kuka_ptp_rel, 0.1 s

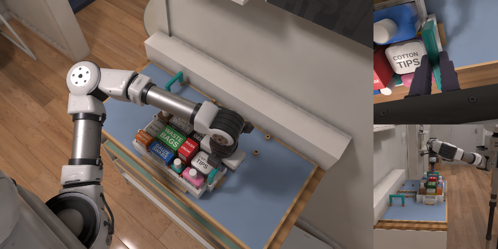R joints -47 106 79 124 71 90 -79, 603 -116 148, 0 0 -100, 1 -100 0, 13. Torso joints 595. Base. Camera 319 -255 908, 38 34 -86, 64 -77 -3

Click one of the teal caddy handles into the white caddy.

PTP_REL {A1 0.42, A2 0.07, A3 0.46, A4 -0.15, A5 0.15, A6 0.22, A7 0.32}
GRIP(0.0)
